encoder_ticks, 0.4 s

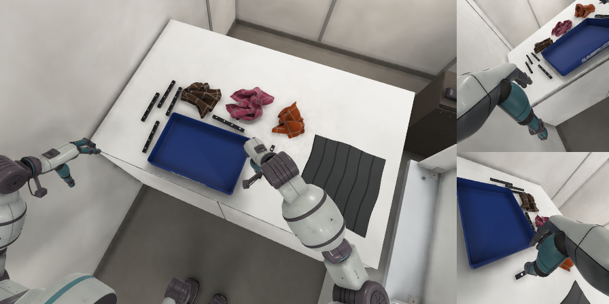R joints 86 33 -54 112 56 -78 18, 708 6 938, 1 0 -100, 70 71 0, 46, tips 22 24 153, 30 90 155, 6 89 155. L joints -5 49 62 136 72 -89 8, 407 545 987, 0 0 -100, -100 0 0, 119, tips 21 13 152, 30 -130 154, 6 -130 154. Torso joints 405. Base. Camera 404 -83 1847, 30 20 -93, 45 -89 -4
3031,2426,1433,3319,2689,1157,2257,46,22,24,153,30,90,155,6,89,155,1994,2603,2753,3594,2864,1033,2136,119,21,13,152,30,-130,154,6,-130,154,405,0,0,2048

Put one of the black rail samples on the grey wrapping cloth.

3030,2431,1437,3222,2838,1219,1980,39,22,28,153,30,87,155,6,87,154,1994,2603,2753,3594,2864,1033,2137,119,21,13,152,30,-130,154,6,-130,154,405,0,0,2048
